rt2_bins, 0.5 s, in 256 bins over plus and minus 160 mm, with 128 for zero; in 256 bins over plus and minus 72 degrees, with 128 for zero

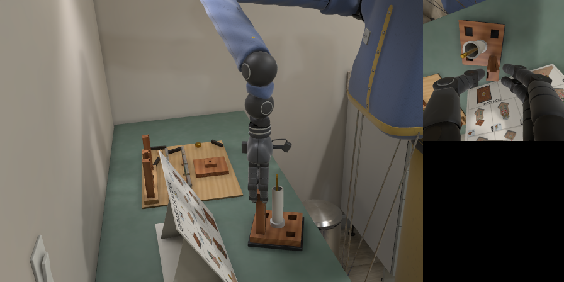R 530 187 176, 1 1 -100, 26 96 1, 35, tips 0 -30 177, 15 28 178, -15 28 178. Base. Camera 707 1293 850, -4 -91 -41, -100 7 -6

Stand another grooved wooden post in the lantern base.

0 177 89 172 128 128 115 195 128 128 128 128 128 128 128 128 128 128 128 128
